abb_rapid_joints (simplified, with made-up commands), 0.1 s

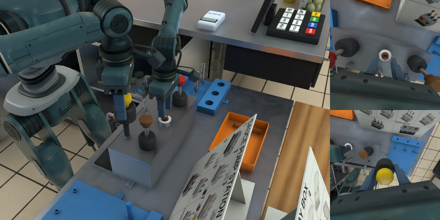R joints 111 43 -95 100 -74 97 -148, 455 -190 1132, 1 -1 -100, 41 -91 1, 51. L joints 97 15 -105 89 97 -77 -105, 456 11 974, 0 -1 -100, 3 -100 1, 34. Torso joints 440. Base. Camera 790 -630 1567, -36 69 -63, 89 45 -1
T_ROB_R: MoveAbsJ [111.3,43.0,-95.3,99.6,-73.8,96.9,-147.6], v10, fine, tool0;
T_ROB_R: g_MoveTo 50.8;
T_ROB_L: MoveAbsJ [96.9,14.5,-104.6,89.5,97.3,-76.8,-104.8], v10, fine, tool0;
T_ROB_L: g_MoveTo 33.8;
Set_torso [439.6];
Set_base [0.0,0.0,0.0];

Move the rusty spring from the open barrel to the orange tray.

T_ROB_R: g_MoveTo 42.4;
T_ROB_L: MoveAbsJ [95.0,14.3,-105.5,89.0,95.6,-75.4,-104.6], v150, fine, tool0;
Set_base [-0.1,0.0,0.0];
